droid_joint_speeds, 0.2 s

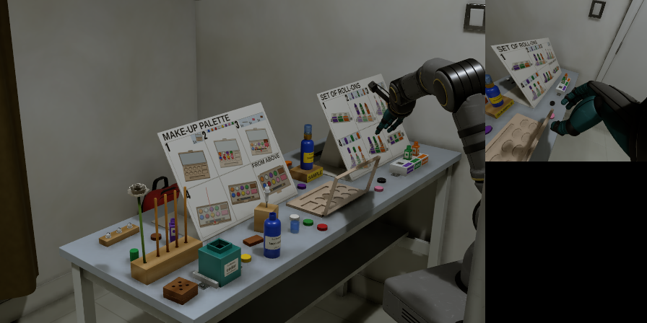R joints -32 23 -48 96 -4 22 76, 609 -111 240, 52 21 -83, 37 -93 0, 35, tips 12 15 105, 18 63 106, 4 63 105. Torso joints 474. Base. Camera -732 905 739, 86 -38 -34, -40 -92 0

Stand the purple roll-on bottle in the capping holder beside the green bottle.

[0.00, 0.00, 0.00, 0.00, 0.00, 0.00, 0.00, 0.56, 0.000, 0.000, 0.000, 0.000, 0.000, 0.000, 0.000, 0.000, 0.000, 0.000, -0.075, 0.324, -0.24]
